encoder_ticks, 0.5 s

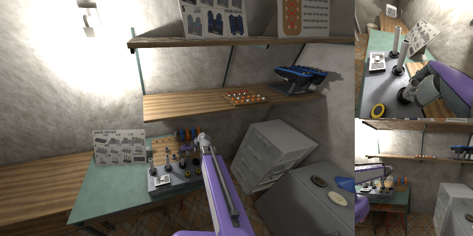R joints -2 83 39 39 -80 -60, 549 148 175, -27 10 -96, 46 89 -4, 18, tips 15 31 122, 24 64 123, 6 64 122, -8 29 64, -17 31 56. Torso joints 708. Base. Camera 43 174 922, 80 2 -60, 3 -100 0
2021,2996,39,2486,1139,1361,18,15,31,122,24,64,123,6,64,122,-8,29,64,-17,31,56,708,0,0,2048

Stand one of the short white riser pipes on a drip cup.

2021,2995,38,2486,1139,1361,23,16,29,122,24,67,123,6,67,123,-8,29,64,-16,31,58,708,0,0,2048
